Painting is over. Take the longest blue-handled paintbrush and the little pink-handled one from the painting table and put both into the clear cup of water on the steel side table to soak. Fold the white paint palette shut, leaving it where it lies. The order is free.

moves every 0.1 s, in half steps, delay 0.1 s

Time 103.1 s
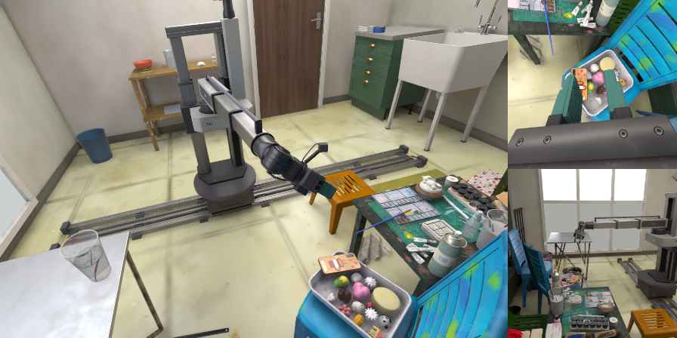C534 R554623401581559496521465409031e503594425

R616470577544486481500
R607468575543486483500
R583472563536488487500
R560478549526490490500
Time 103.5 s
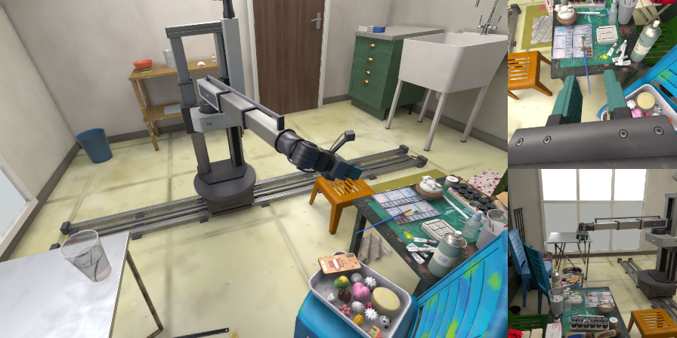C534 R577617417586547520526492404031e521594428

R533486526515494494500
hold
hold
R500500500
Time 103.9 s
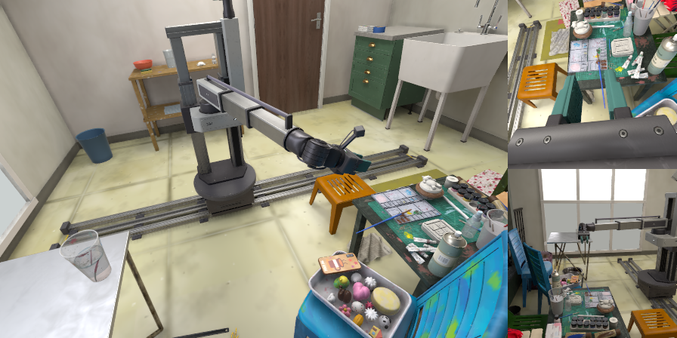C534 R582615421586543527530500404031e528594430

B500502500
B500510500
B500525500
B500541500
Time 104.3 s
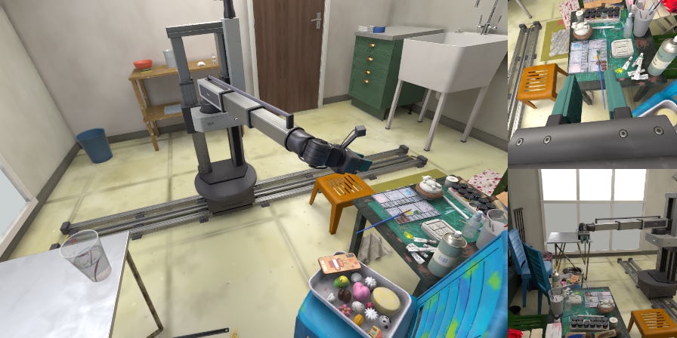C534 R584615422587542527530500404031e529594430

B500550500
B500550500
B500541500
B500524500
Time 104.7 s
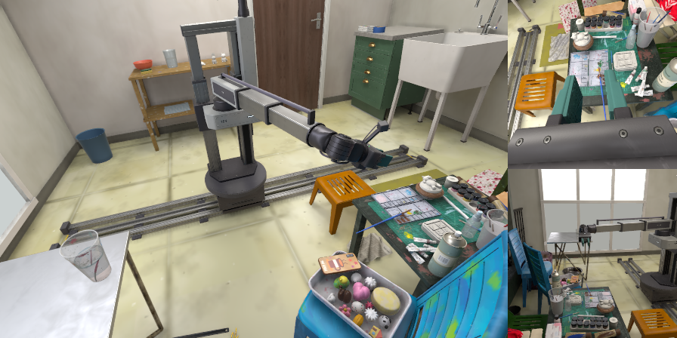C534 R603615427586543527530500405031e547594435

hold
hold
hold
hold
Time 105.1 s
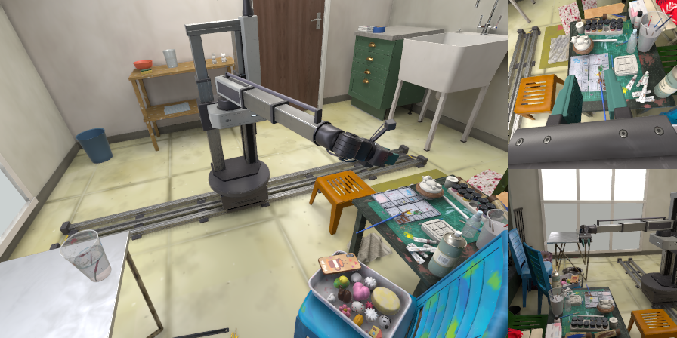C534 R607615428587542527530500404031e553594437

hold
hold
R500502500
R500508500
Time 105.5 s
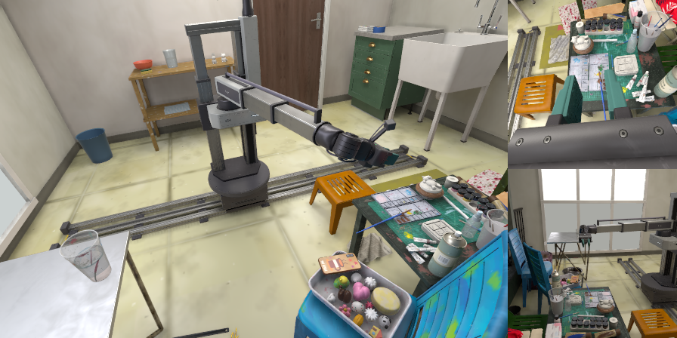C534 R607615428587542527530500405031e552594437

R500516500e500516500
R500524500e500524500
R500534500e500532500
R500542500e500542500
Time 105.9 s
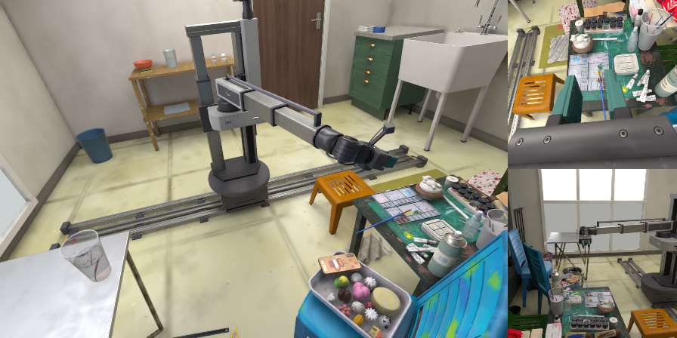C534 R607619428587542527530500405031e552597437

R500550500e502546499
R500556500e502546501
R500560500e504548501
R500558500e502546501
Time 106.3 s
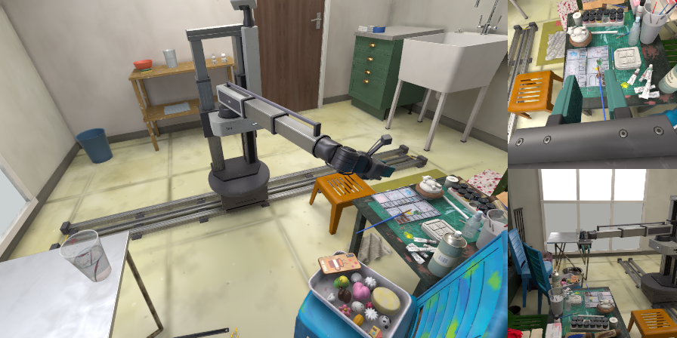C534 R607629428586543527530500405031e552606437

R500556500e502548499
R500554500e500548500
R500552500e500546500
R500556500e502546499
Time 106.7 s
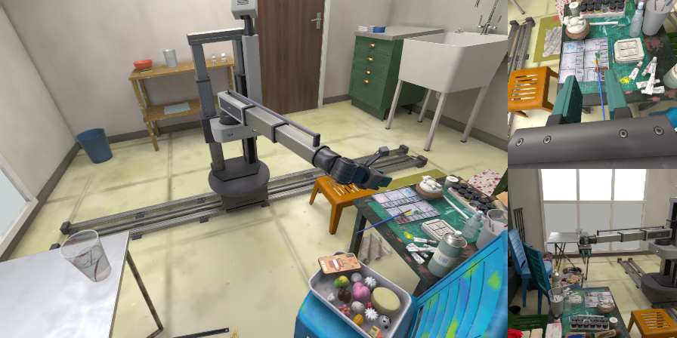C534 R607639428586544527530500405031e553616437

R500556500e502546499
R500556500e502546499
R500554500e500546500
R500556500e500548500
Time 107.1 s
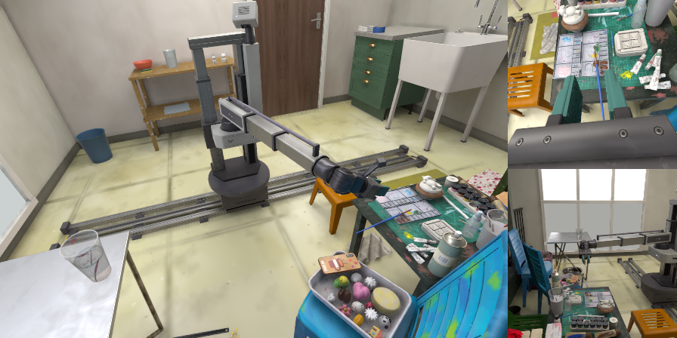C534 R607649428586544526530500405031e553626437

R500552500e500546500
R500552500e500548500
R500556500e500548500
R500556500e502546499
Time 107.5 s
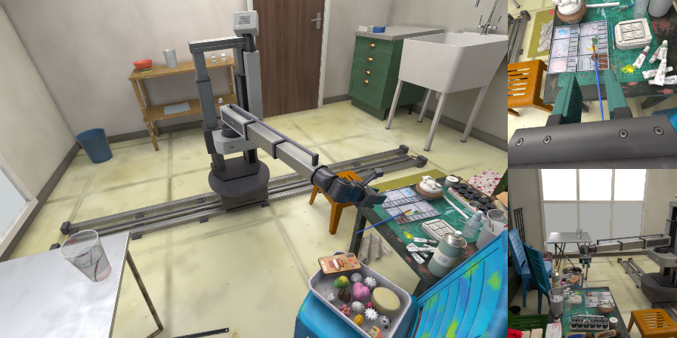C534 R607659428586544527530500405031e553636437

R500556500e500548500
R500552500e500548500
R500554500e500546500
R500554500e500548500
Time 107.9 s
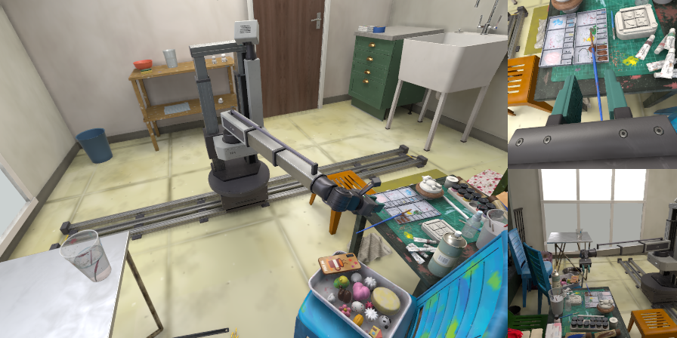C534 R607669428586544527530500405031e553646437

R500554500e500546500
R500554500e500546500
R500554500e500546500
R500554500e500546500
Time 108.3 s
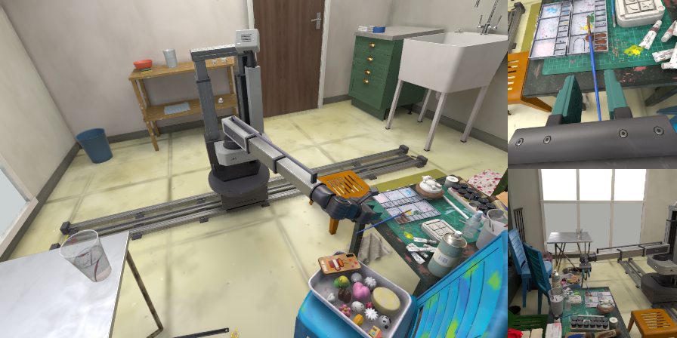C534 R607679428586544527530500405031e553656437

R500552500e500548500
R500546500e500548500
R500538500e498542499
R500528500e498530499
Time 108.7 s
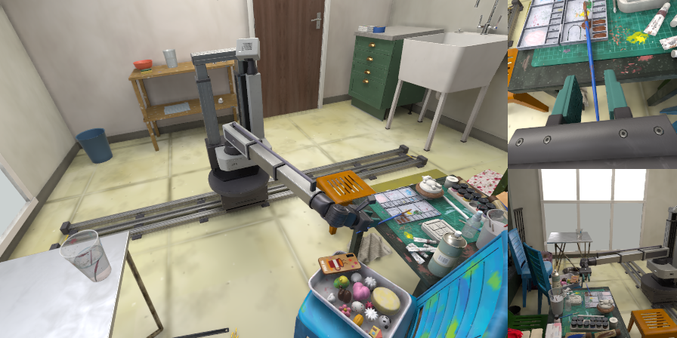C534 R607688428586543527530500405031e552666437

R500514500e500516500
R500504500
hold
hold
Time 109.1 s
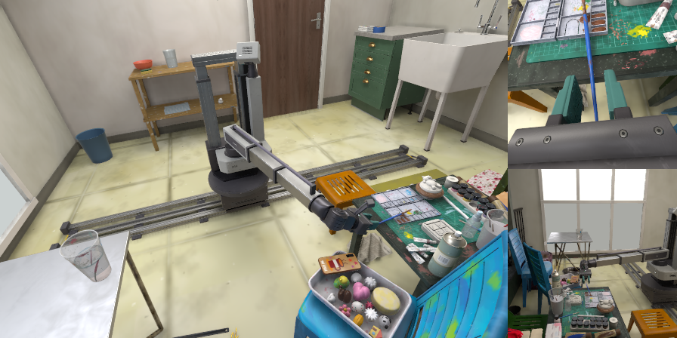C534 R607691428587542527530500405031e552671437

hold
R498508501499500504493
R499514502498500509500
R499524504496500514500
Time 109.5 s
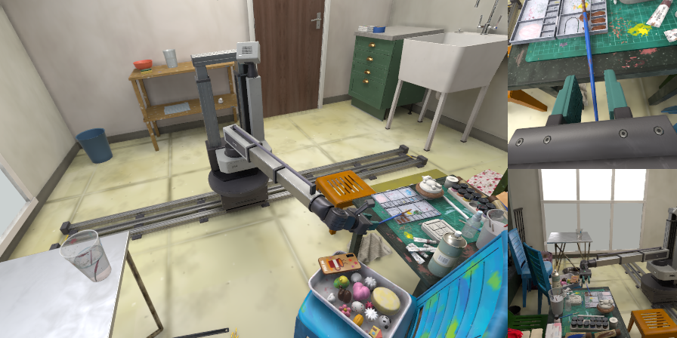C534 R607692428586544527530500404031e552670437

R499528504495500518500
R501526502495500518500
R501520502496500514500
R500514500496500509500
